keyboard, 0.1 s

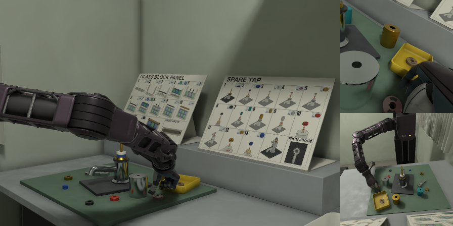R -35 369 1144, -30 94 16, 48 0 88, 26, tips 13 13 91, 13 66 92, 5 37 62, -8 34 55, -18 33 50. Camera 1202, 0 11 99, 100 -1 0

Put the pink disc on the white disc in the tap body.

> f5 x1
